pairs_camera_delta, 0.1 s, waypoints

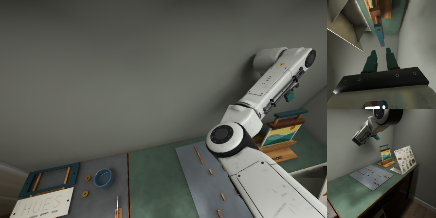R 525 -55 529, 72 50 48, -21 -51 84, 28. Base. Camera 721, 0 -68 -73

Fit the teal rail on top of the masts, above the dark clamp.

done
